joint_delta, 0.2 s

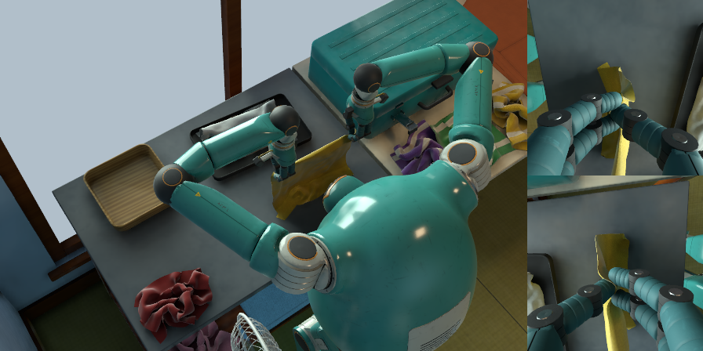R joints 83 68 -59 130 96 -93 -98, 345 -174 991, 0 1 -100, -100 2 0, 0, tips 0 -9 146, 12 3 147, -12 3 147. L joints 93 49 -66 123 -85 93 93, 343 71 994, 1 0 -100, 100 -1 1, 0, tips 0 4 146, 12 -2 147, -12 -2 147. Torso joints 476. Base. Camera -393 620 2466, 43 -29 -85, -53 -85 2

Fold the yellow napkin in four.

R535511530512559474519500t500528483i500480489m500479488 L532509530512553523520500t500474484i500521489m500521488 B500500500
